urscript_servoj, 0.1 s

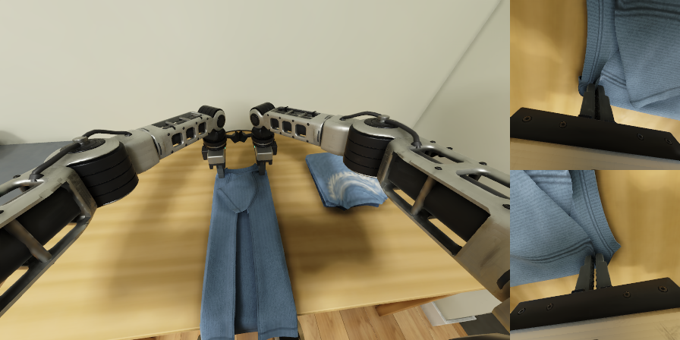R joints 77 7 -92 42 85 -79 -53, 575 -90 796, -2 0 -100, 100 -2 -2, 6. L joints 77 -1 -90 33 83 -80 -56, 577 52 796, -2 0 -100, -100 1 2, 4. Torso joints 377. Base. Head -7 45. Camera 120 -10 1253, 71 -9 -70, -12 -99 0
servoj([1.3503, 0.1225, -1.6086, 0.7357, 1.4833, -1.3849, -0.9300]) # right
rq_move(242) # right
servoj([1.3360, -0.0176, -1.5648, 0.5755, 1.4488, -1.3995, -0.9815]) # left
rq_move(247) # left
set_torso([0.377])
set_base([0.000, 0.000, 0.0000])
set_head([-0.1220, 0.7793])

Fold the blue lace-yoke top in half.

servoj([1.3426, 0.1313, -1.6112, 0.7531, 1.4800, -1.3804, -0.9201]) # right
rq_move(239) # right
servoj([1.3280, -0.0026, -1.5678, 0.6036, 1.4448, -1.3945, -0.9665]) # left
rq_move(241) # left
